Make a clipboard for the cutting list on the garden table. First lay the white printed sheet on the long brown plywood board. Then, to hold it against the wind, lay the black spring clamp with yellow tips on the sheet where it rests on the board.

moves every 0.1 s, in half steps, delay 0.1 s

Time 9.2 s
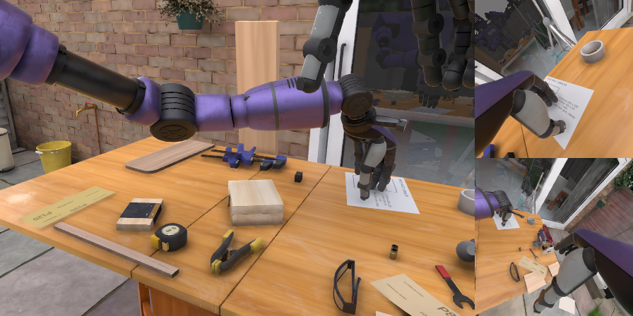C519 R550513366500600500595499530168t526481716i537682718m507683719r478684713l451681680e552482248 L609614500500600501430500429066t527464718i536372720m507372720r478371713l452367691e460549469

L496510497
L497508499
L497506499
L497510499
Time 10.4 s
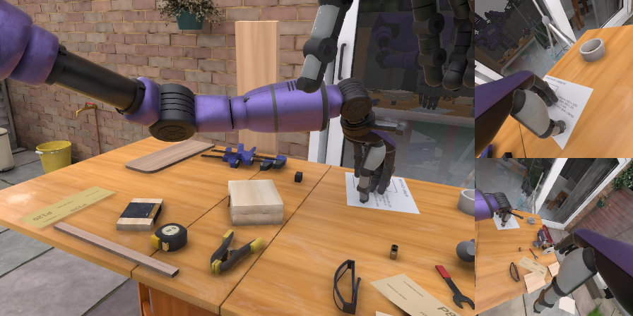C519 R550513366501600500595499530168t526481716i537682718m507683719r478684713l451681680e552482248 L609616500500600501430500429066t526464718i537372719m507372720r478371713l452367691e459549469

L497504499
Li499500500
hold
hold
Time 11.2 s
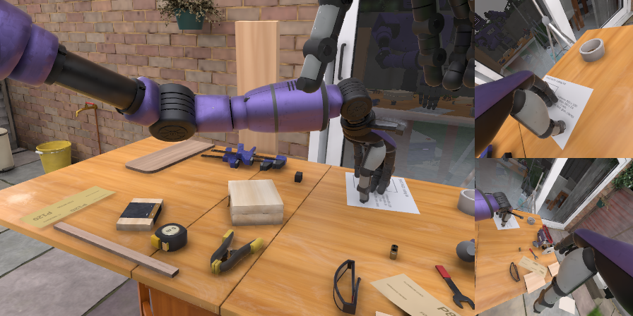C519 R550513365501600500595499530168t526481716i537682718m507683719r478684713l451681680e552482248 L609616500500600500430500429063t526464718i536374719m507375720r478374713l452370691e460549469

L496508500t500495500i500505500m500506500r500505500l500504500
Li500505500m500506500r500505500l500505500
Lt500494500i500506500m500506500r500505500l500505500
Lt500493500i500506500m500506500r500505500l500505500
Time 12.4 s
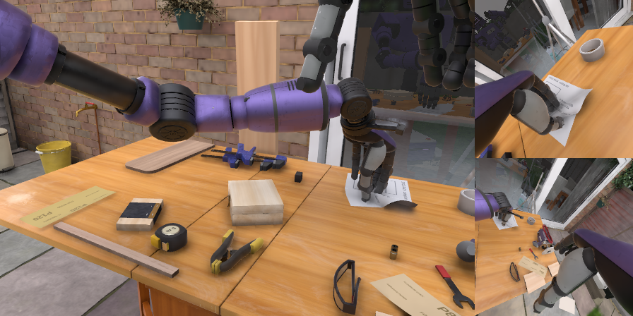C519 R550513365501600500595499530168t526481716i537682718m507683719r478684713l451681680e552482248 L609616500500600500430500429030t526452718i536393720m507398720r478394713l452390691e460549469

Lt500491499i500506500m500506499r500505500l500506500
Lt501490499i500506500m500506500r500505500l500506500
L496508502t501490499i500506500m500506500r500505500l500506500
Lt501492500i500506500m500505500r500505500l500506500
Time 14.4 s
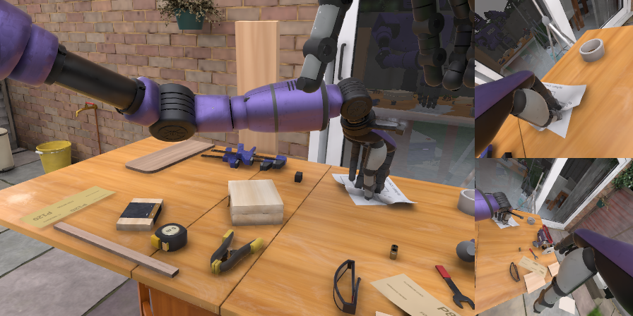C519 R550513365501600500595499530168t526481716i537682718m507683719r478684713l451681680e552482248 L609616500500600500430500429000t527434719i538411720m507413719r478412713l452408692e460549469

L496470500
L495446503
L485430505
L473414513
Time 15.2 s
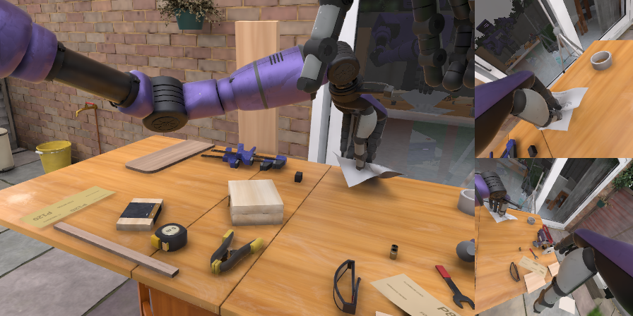C519 R550513365500600500595500530168t526481716i537682718m507683719r478684713l451681680e552482248 L599590504502600503430503429000t527434719i538411720m507414719r478412713l452408692e452545479

L451442524
L459452520
L466460517
L480476510
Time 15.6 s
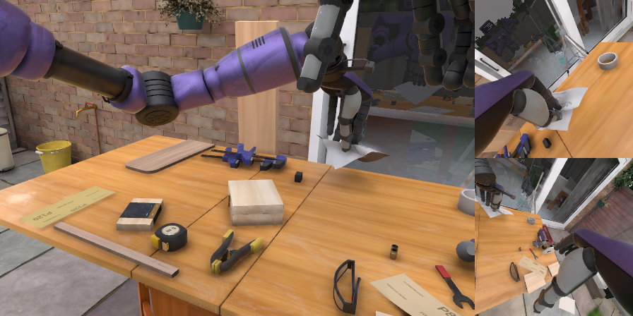C519 R550513365500600500595500530168t526481716i537682718m507683719r478684713l451681680e552482248 L589579509502600502430503429000t527434719i538411720m507414719r478412713l452408692e445543487

L493490503497500504500
hold
hold
hold
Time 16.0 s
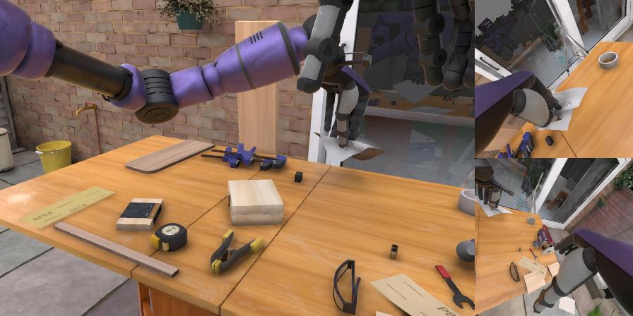C519 R550513366501600500595499530168t526481716i537682718m507683719r478684713l451681680e552482248 L588577509500600500430500429000t527434719i538411720m507414719r478412713l452408692e444542488

hold
hold
hold
hold
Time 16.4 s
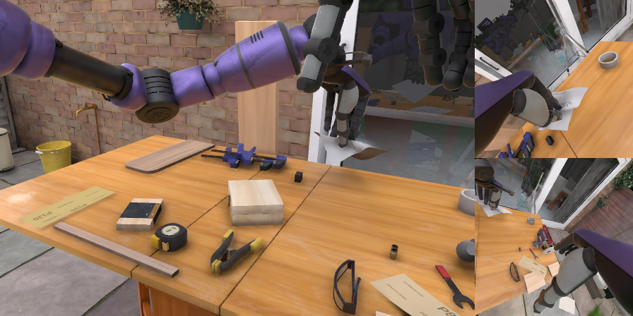C519 R550513366501600500595499530168t526481716i537682718m507683719r478684713l451681680e552482248 L588577509500600500430500429000t527434719i538411720m507414719r478412713l452408692e445541488

L491484504
L485468510
L479450517
L474440519
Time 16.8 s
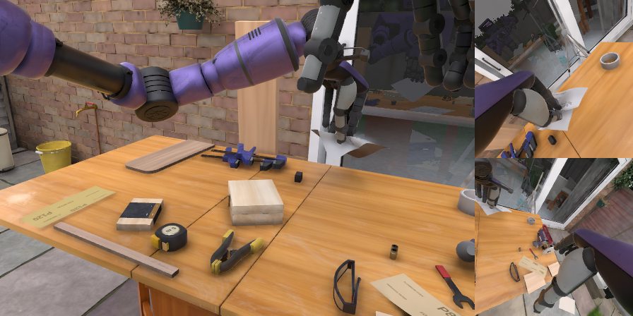C519 R550513366500600500595500530168t526481716i537682718m507683719r478684713l451681680e552482248 L586573511501600501430501429000t527434719i538411720m507414719r478412713l452408692e444541489

L465432528e506466513
L454430538499502503500e496462520
L439434549499504503500
L431442556
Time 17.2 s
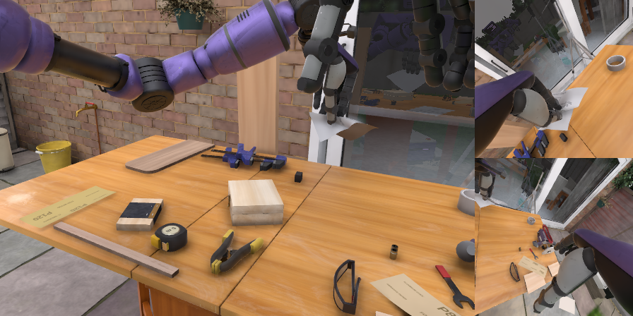C519 R550513366500600500595500530168t526481716i537682718m507683719r478684713l451681680e552482248 L578559518501600502429502429000t527434719i538411720m507414719r478412713l452408692e440535495

L426456563496504502500
L421470567496506502500
L419482571497506504500
L417492571497506504500
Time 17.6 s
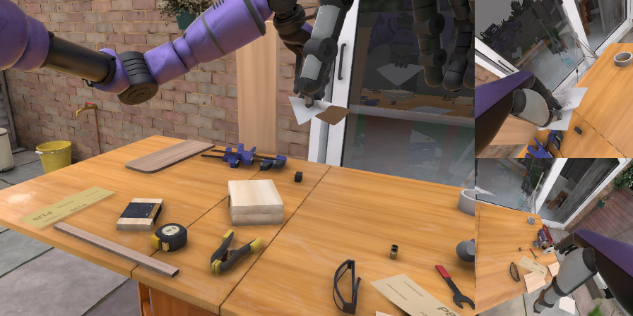C519 R550513366500600500595500530168t526481716i537682718m507683719r478684713l451681680e552482248 L562550531501600502426502432000t527434719i538411720m507414719r478412713l452408692e426532503

L419498571497506504500
L416502570497504504500e449488523
L416502570497504504500
L417500571498504501500
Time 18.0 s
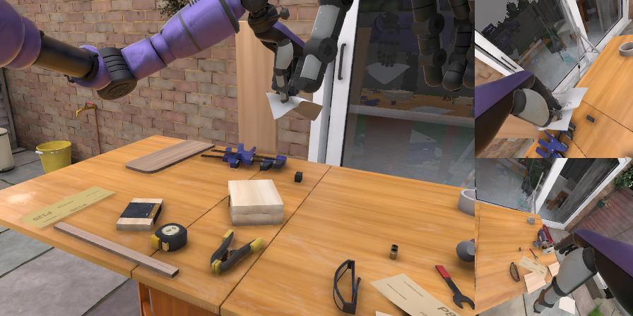C519 R550513366500600500595500530168t526481716i537682718m507683719r478684713l451681680e552482248 L544550546500600501423501436000t527434719i538411720m507414719r478412713l452408692e409530510

L417502571498506501500
L417504571498506501500
L417504571498504501500
L416502570499504503500
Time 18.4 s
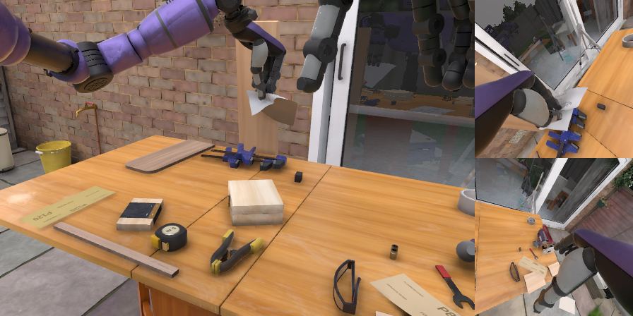C519 R550513366500600500595500530168t526481716i537682718m507683719r478684713l451681680e552482248 L527550560501600501420501440000t527434719i538411720m507414719r478412713l452408692e390526515

L416502570499504503500
L416502570499504503500
L414504571499504503500
L414504571500504500500
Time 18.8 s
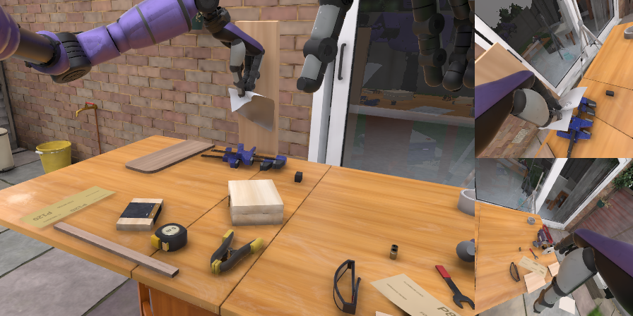C519 R550513366500600500595500530168t526481716i537682718m507683719r478684713l451681680e552482248 L510551575500600500417500444000t527434719i538411720m507414719r478412713l452408692e373520517

L412506570500502500500e469478504
L407506570499502503500
L405508570499502503500
L404508569499504503500e496502500
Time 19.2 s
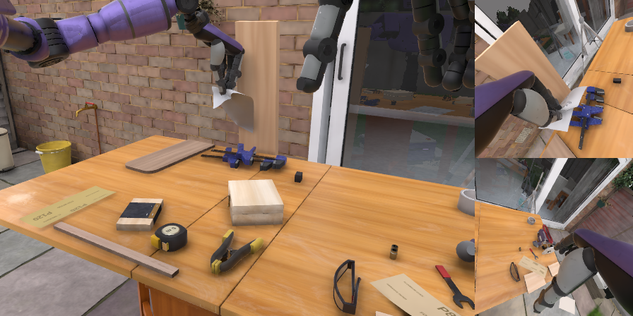C519 R550513366500600500595500530168t526481716i537682718m507683719r478684713l451681680e552482248 L492551590500600500415500448000t526434719i538411720m507413719r478412713l452408692e358510518

L403512565500504504500e508524498
L404516562498504505500e514530497
L408526558498502505500
L416536552498502505500
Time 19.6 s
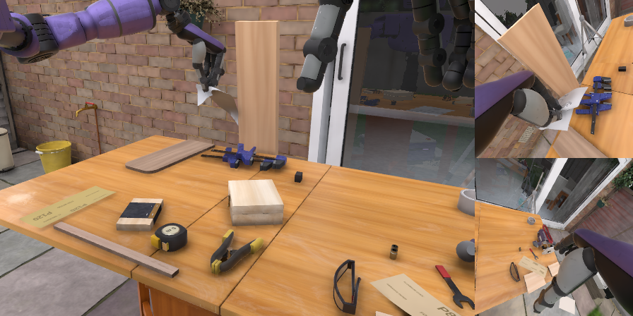C519 R550513366500600500595500530168t526481716i537682718m507683719r478684713l451681680e552482248 L475551605501600500412501452000t526434719i538411720m507414719r478412713l452408692e351507517

L429544541500502504500e516516501
L443540534e514506502
L454540525e517504503
L465542515e520504504
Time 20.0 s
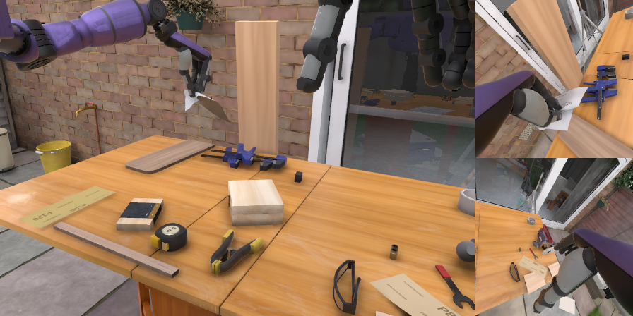C519 R550513366500600500595500530168t526481716i537682718m507683719r478684713l451681680e552482248 L461560616501600499411500454000t526434719i538411720m507414719r478412713l452408692e350512516

L474540510502500504500e520502504
L480534505
L486518498
hold
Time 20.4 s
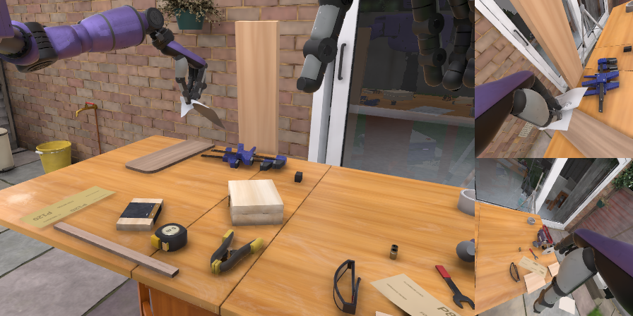C519 R550513366501600500595499530168t526481716i537682718m507683719r478684713l451681680e552482248 L457568620500600499411499454000t526434719i538411720m507414719r478412713l452408692e350513516

hold
L493502490501500502500
hold
hold
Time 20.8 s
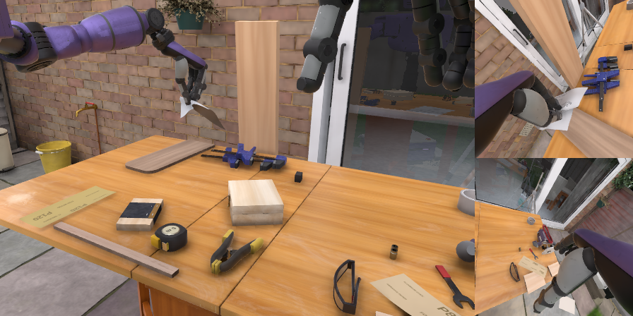C519 R550513366501600500595499530168t526481716i537682718m507683719r478684713l451681680e552482248 L457568620499600499411498454000t526434719i538411720m507414719r478412713l452408692e350513516

hold
hold
hold
L488508484
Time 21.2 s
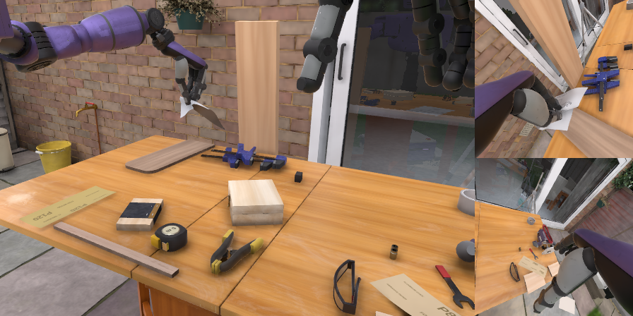C519 R550513366500600500595499530168t526481716i537682718m507683719r478684713l451681680e552482248 L457568620499600499411499454000t526434719i538411720m507414719r478412713l452408692e350513516

L483514475e502528495
L477520467e501552488
L472530460e505568482
L471538454497502499500
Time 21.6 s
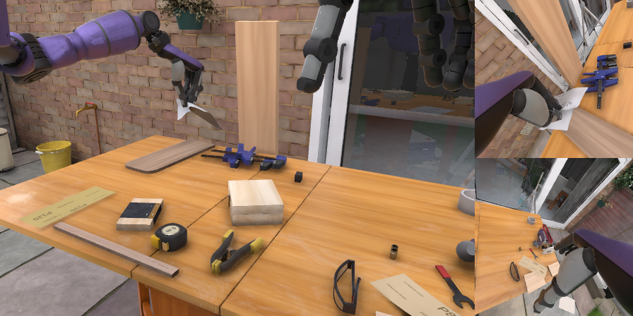C519 R550513365500600500595500530168t526481716i537682718m507683719r478684713l451681680e552482248 L453571617500600502412500453000t526434719i538411720m507414719r478412713l452408692e346521514

L472534451
L472534447
L473542444
L473542449
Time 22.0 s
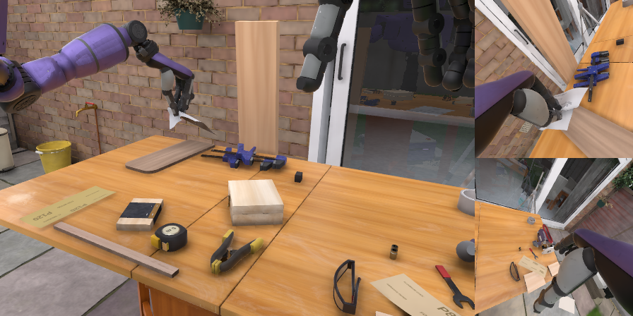C519 R550513365500600500595500530168t526481716i537682718m507683719r478684713l451681680e552482248 L445578608502600504412504452000t526434719i538411720m507414719r478412713l452408692e339540505

L469542450
L465538450
L465538450
L466540452495502503500
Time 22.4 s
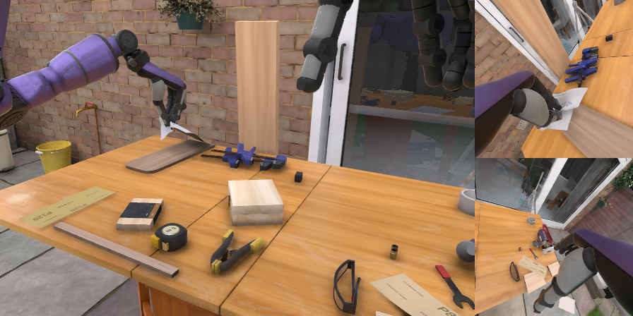C519 R550513365500600500595500530168t526481716i537682718m507683719r478684713l451681680e552482248 L437586597502600503412503453000t526434719i538411720m507414719r478412713l452408692e332551496

L467544454
L467546458
L466550463
L468554467
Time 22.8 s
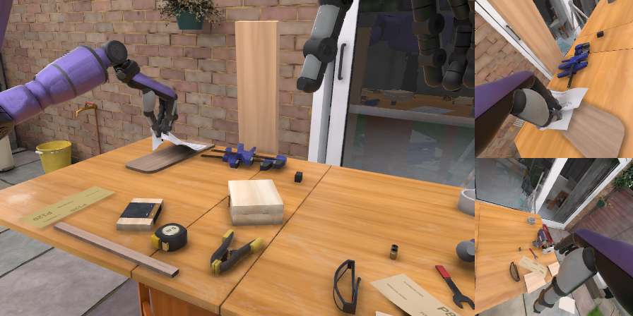C519 R550513365500600500595500530168t526481716i537682718m507683719r478684713l451681680e552482248 L430596588501600503412503453000t526433719i538411720m507414719r478412713l452408692e326560487

L471558472
L474556479
L479548484
L483540488
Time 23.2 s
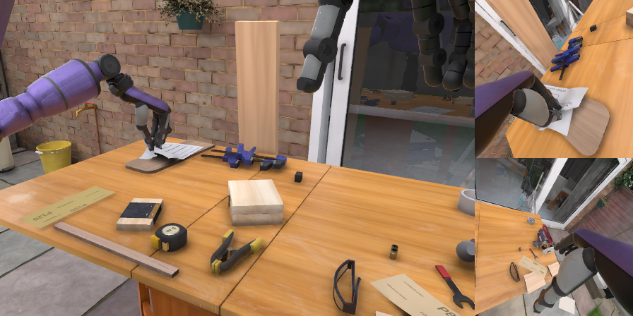C519 R550513366500600500595500530168t526481716i537682718m507683719r478684713l451681680e552482248 L424608583501600502411501454000t526433719i538411720m507414719r478412713l452408692e321567479

L487528491
L488518494
L494508496
hold
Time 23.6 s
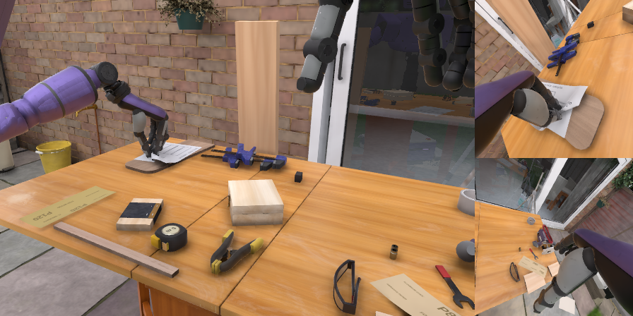C519 R550513365501600500595499530168t526481716i537682718m507683719r478684713l451681680e552482248 L422613581501600501411501454000t526433719i538411720m507414719r478412713l452408692e320569476

hold
hold
Lt501489497i499506498m500500499r500499500l499499500
Lt500501498i500489502m500488500r499488501l498490501
Lt500515500i500475501m500472501r500479501l498477501
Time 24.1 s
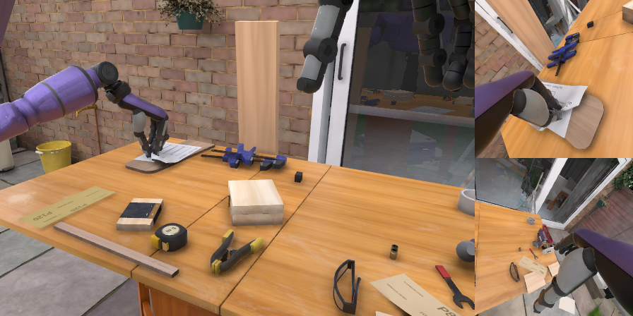C519 R550513365500600500595500530168t526481716i537682718m507683719r478684713l451681680e552482248 L422613581500600501411500454000t526433719i538411720m507413719r478411713l452408692e320569476

Lt501524500i499468500m500466501r501475500l501469500
Lt500526501i501471499r500474499l501477499
L497506499t500514500i499482498m500489500r500484499l502488499
L497504499500500500500t499511500i499485497l500494499
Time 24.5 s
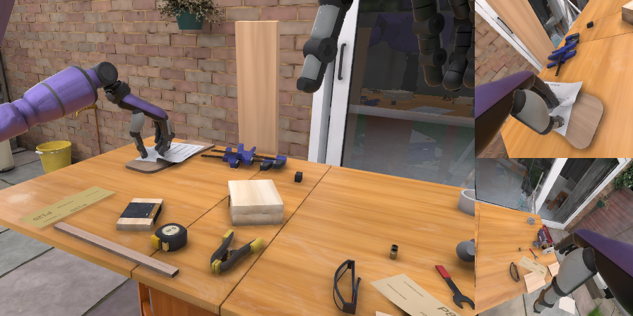C519 R550513365501600500595499530168t526481716i537682718m507683719r478684713l451681680e552482248 L422613581501600501411501454048t527454718i537382720m507378720r479382713l452376692e320569476

Lt500507500i499491498
Lt500506500i500500501
Li501499502
Lt500496500i501497501m500502499r500501500l500502500
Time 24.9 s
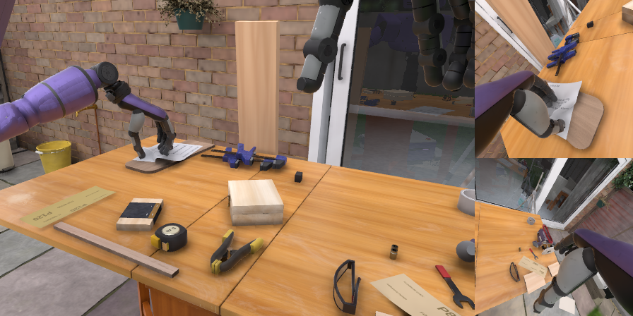C519 R550513366500600500595499530168t526481716i537682718m507683719r478684713l451681680e552482248 L422613581500600500411500454063t526461717i536370718m507375720r478374713l452370691e320569476

Lt500492499i500498500
Lt501489499i500501500m500503500
Lm500502500
Li500502500m500502500r500501500l500501500
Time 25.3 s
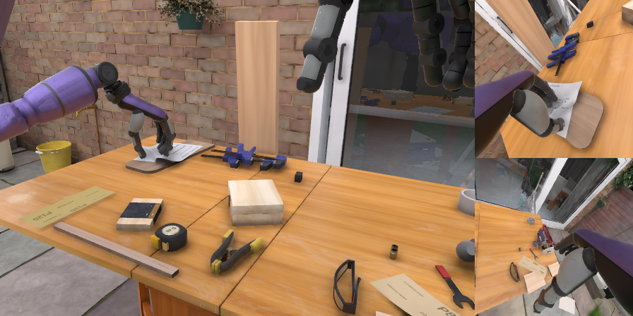C519 R550513365501600500595499530168t526481716i537682718m507683719r478684713l451681680e552482248 L422613581500600500411501454056t527455717i537368719m507377719r478375713l452372691e320569476

Lt500499500r500502500l500502500
Lt499501501r500503500l500503500
Lt499502501i500501500
Lt499503501m500501500
Lt499504501i500499500r500501500l500501500
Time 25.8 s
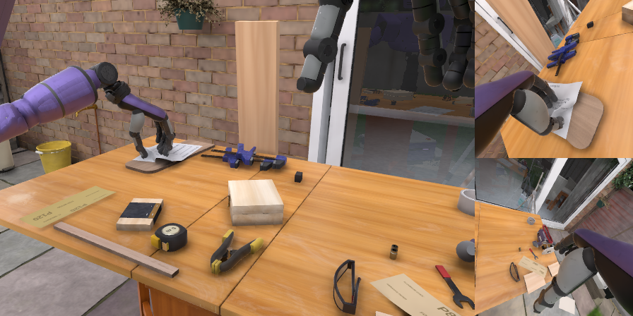C519 R550513365501600500595499530168t526481716i537682718m507683719r478684713l451681680e552482248 L422613581501600500411501454050t527451717i537370719m507379719r478378713l452375691e320569476

hold
Ll500501500
hold
hold
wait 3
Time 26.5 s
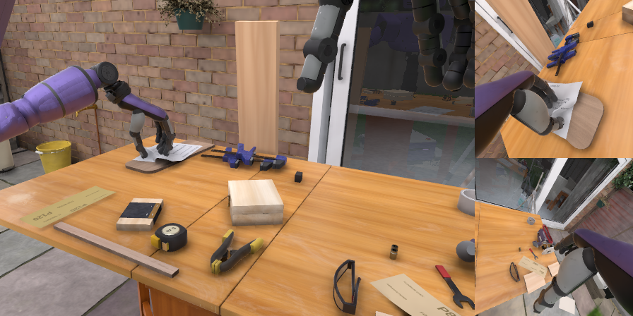C519 R550513365500600500595499530168t526481716i537682718m507683719r478684713l451681680e552482248 L422613581500600500411500454051t527452717i537369719m507380719r478379713l452376691e320569476

hold
hold
hold
hold
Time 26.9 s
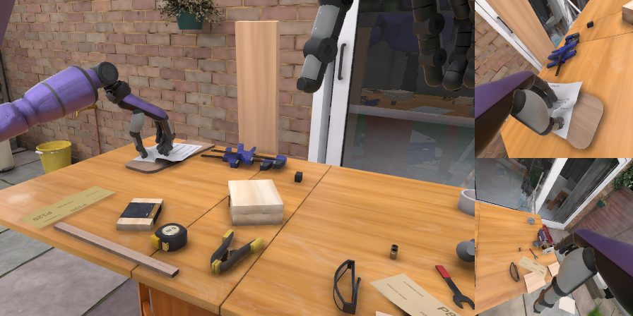C519 R550513365500600500595499530168t526481716i537682718m507683719r478684713l451681680e552482248 L422613581500600500411500454051t527452717i537369719m507380719r478379713l452376691e320569476

hold
hold
hold
hold
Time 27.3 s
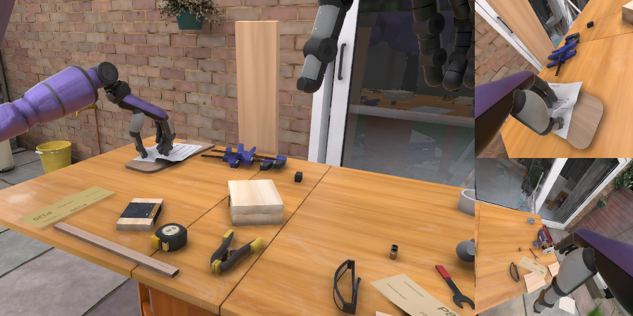C519 R550513365501600500595499530168t526481716i537682718m507683719r478684713l451681680e552482248 L422613581500600500411500454051t527452717i537369719m507380719r478379713l452376691e320569476

hold
hold
hold
hold
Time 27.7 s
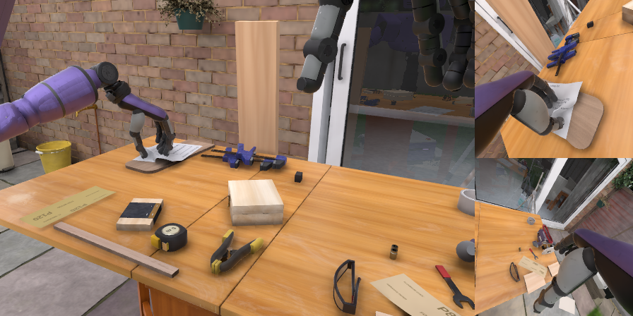C519 R550513365500600500595499530168t526481716i537682718m507683719r478684713l451681680e552482248 L422613581500600500411500454051t527452717i537369719m507380719r478379713l452376691e320569476

hold
hold
hold
hold
